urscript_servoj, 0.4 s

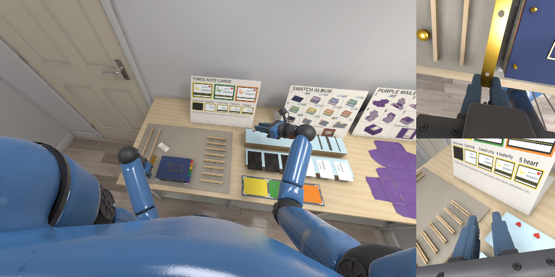R joints 11 17 92 49 -83 126, 630 -151 197, 46 67 -58, 78 -62 -10, 22. L joints 35 -12 121 -1 -109 -32, 301 373 77, -1 1 -100, 6 -100 -1, 17. Torso joints 730. Base. Head 11 57. Camera 99 13 843, 53 11 -84, 20 -98 0
servoj([0.1888, 0.2985, 1.6022, 0.8513, -1.4464, 2.1984]) # right
rq_move(194) # right
servoj([0.6124, -0.2159, 2.1169, -0.0115, -1.8998, -0.5543]) # left
rq_move(209) # left
set_torso([0.730])
set_base([0.000, 0.000, 0.0000])
set_head([0.1994, 0.9991])

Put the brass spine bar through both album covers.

servoj([0.4528, -0.2385, 2.1226, -0.0029, -1.8868, -0.3831]) # left
rq_move(255) # left
set_base([0.000, 0.000, -0.0002])
set_head([0.1981, 0.9994])
